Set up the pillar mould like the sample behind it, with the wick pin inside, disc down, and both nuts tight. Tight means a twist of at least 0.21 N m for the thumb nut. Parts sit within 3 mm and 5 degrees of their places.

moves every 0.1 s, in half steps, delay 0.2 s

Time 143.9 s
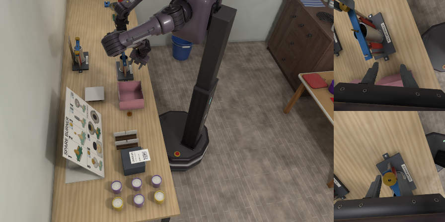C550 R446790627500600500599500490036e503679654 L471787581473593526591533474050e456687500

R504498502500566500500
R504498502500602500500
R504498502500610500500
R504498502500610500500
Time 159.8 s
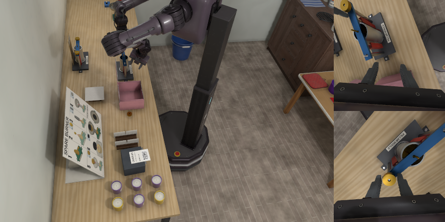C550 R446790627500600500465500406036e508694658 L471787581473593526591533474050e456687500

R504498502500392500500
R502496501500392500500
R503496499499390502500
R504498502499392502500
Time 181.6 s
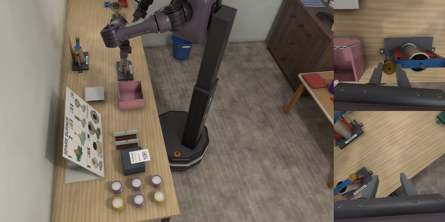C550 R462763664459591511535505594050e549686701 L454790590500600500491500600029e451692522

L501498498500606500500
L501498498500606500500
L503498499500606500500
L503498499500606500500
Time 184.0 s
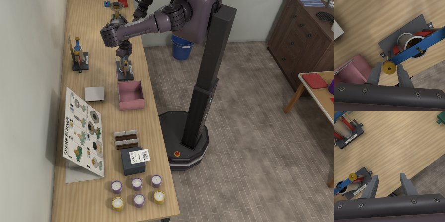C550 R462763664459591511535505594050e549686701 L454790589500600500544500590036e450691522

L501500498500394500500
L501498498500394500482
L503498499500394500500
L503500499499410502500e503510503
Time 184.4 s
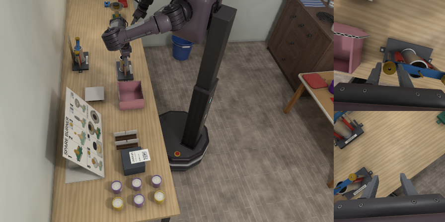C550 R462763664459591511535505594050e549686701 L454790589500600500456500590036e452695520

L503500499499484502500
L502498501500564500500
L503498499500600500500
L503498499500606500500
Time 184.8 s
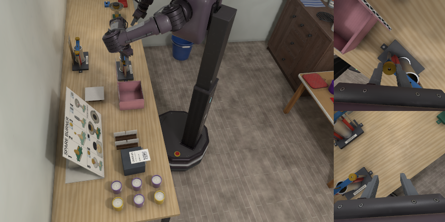C550 R462763664459591511535504594050e549686701 L453790589499600500424500564029e453697520

L503498499500606500500
L503498499500606500500
L503498499500606500500
L503498497500606500500e490476513
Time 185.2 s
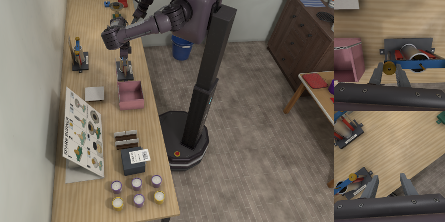C550 R462763664459591511535505594050e549686701 L453790589500600500491500600028e451694521

L503498497500606500500
L503498497500606500500
L503498497500606500500
L503498497500606500500
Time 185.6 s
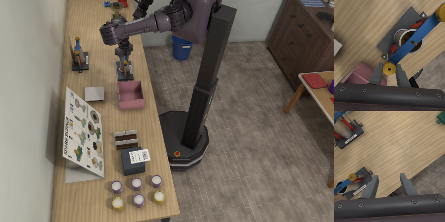C550 R462763664459591511535505594050e549686701 L453790590500600500566500575028e450689522

L503498497500606500500
L503496497500606500500e492470520
L503496497500604500500
L503496497499606502510
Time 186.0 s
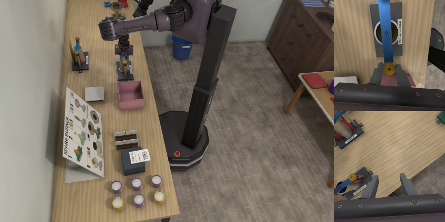C550 R462763664459591511535505594050e549686701 L454790590500600500600500504028e448685525

L503496497499606502507
L503496497500598500500
L502496496500562500500
L501496498
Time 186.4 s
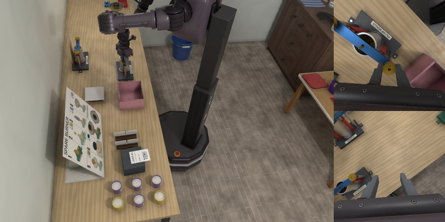C550 R462763664459591511535505594050e549686701 L454790590500600500566500425028e447679528

hold
L500500500
L500500500500500500500
hold
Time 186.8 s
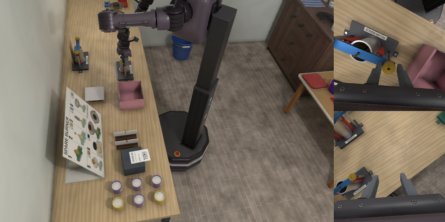C550 R462763664459591511535505594050e549686701 L454790589500600500551500414035e447677529

L503498499
hold
hold
L501500498500456500500
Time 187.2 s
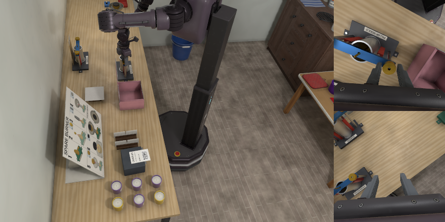C550 R462763664459591511535505594050e549686701 L454790589500600500551500414035e447677529

L501500498500412500500
L503498499500396500500
L503498499500396500500
L503500499500396500500
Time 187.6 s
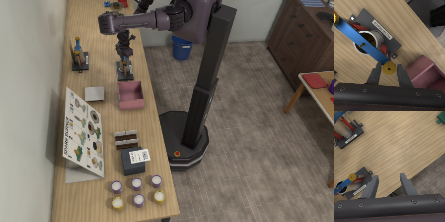C550 R462763664459591511535505594050e549686701 L454790589500600500576500435035e447679528

L503500499500396500500
L503498499500396500500e505518493
L501498498500396500500
L501498498499396502500
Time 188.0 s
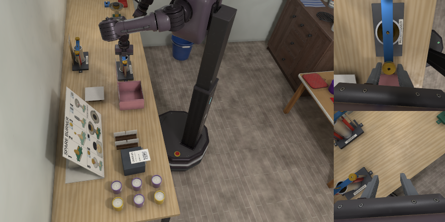C550 R462763664459591511535505594050e549686701 L454790589501600500598499519035e448685525

L503500499500396500500
L502500501500398500500
L501498498500398500500
L503498499499396502500e504514500
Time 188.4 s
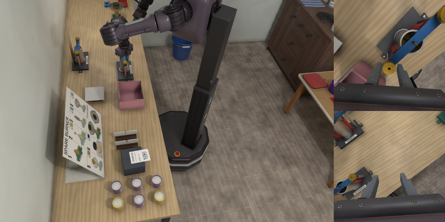C550 R462763664459591511535505594050e549686701 L454790590500600500563500577035e450690522

L503500497500396500500
L502498501500396500500
L501498498500396500483
L503500499500396500500
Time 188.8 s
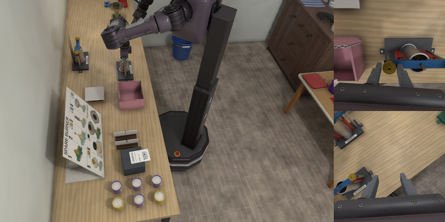C550 R462763664459591511535505594050e549686701 L454790589500600500480500598035e451693521

L501500498500412500500
L503498499500488500500
L503498499500566500500e492484510
L503498499500602500500
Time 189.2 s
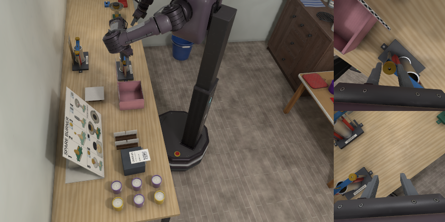C550 R462763664459591511535505594050e549686701 L454790589500600500424500565031e453698519

L503498499500610500500
L503498499500610500500
L503498499500610500500
L503498499500610500500
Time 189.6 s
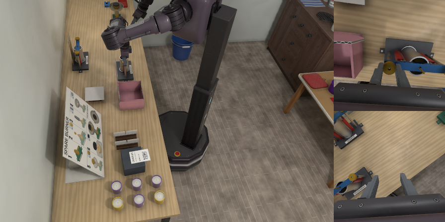C550 R462763664459591511535505594050e549686701 L453790589500600500479500598027e452694521

L503498499500610500500e490474515
L503498499500610500500
L503498499500608500500
L503498499500608500500
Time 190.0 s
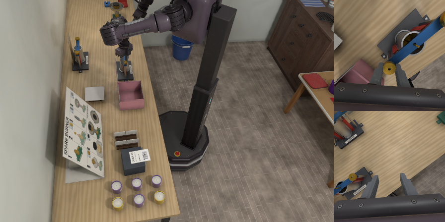C550 R462763664459591511535505594050e549686701 L454790590500600500567500574027e450690523

L503498497500610500500
L503498497500610500500
L503498497500610500500
L503498499500608500500e492470519
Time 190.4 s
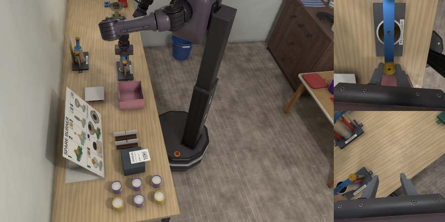C550 R462763664459591511535505594050e549686701 L454790590500600500600500500027e448685525

L503498499500610500510
L503498499500610500509
L503498499500594500500
L503498499500516500500
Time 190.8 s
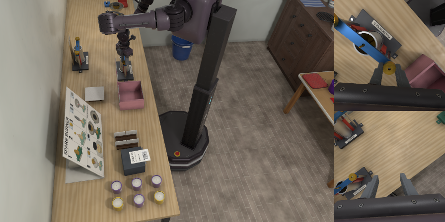C550 R462763664459591511535505594050e549686701 L454790590500600500567500426027e447679528

L503498499500434500500
L502498496500398500500
L499498497500390500500
L501498498500390500500
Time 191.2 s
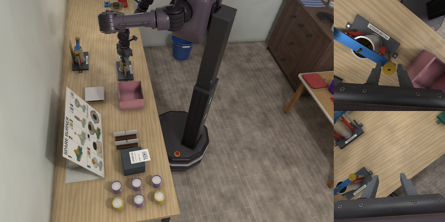C550 R462763664459591511535505594050e549686701 L454790590500600500572500431036e447679529

L501500498500390500500
L501500498499390502500e505520493
L503498499500392500500
L502498501502392501500
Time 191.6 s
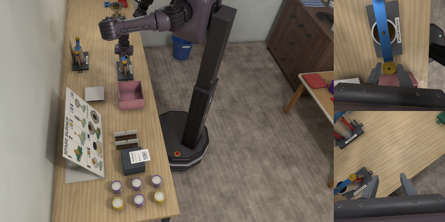C550 R462763664459591511535505594050e549686701 L454790589501600500600499497036e448684525

L501500498499390502500
L501500498500390500500
L503498499500392500500
L503498499500392500500e505516498
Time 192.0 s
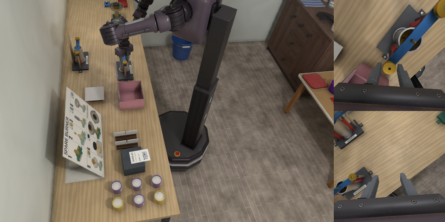C550 R462763664459591511535505594050e549686701 L454790589500600500570500572036e450689523

L503498499500390500500
L502498501500390500500
L503500499500390500482
L503500499500390500500
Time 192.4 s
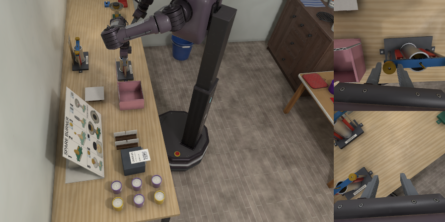C550 R462763664459591511535505594050e549686701 L454790589500600500483500599036e451693521

L501498498500406500500
L501498498500484500500
L503500499499566502500e491484511
L503500499499604502500
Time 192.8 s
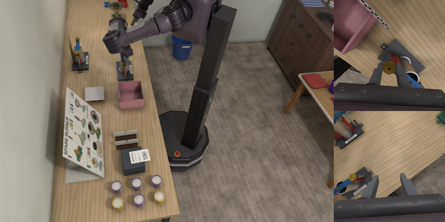C550 R462763664459591511535505594050e549686701 L454790590500600500424500565029e453698519

L503498499500610500500
L503498499500610500500
L503498499500610500500
L503498499500608500500
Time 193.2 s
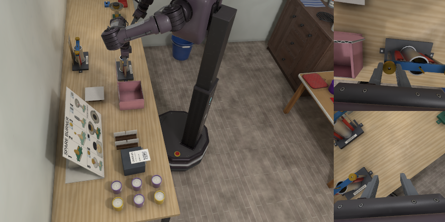C550 R462763664459591511535505594050e549686701 L454790590500600500490500599029e452694520

L503498499500610500500e491476516
L503498499500610500500
L503498499500608500500
L503498499500610500500
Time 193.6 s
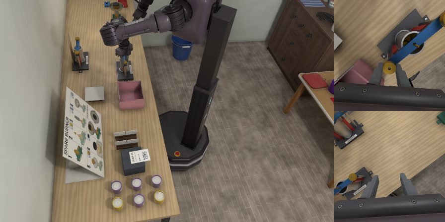C550 R462763664459591511535505594050e549686701 L454790589500600500567500574029e450690522

L503498499500610500500
L503498499500608500500e492476519
L503498499500610500500
L503498499500610500500
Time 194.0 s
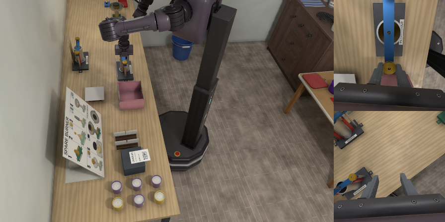C550 R462763664459591511535505594050e549686701 L454790589500600500600500501029e448685524

L503498499500608500510
L503498499500610500507
L503498499500602500500e495474522
L503498499500562500500
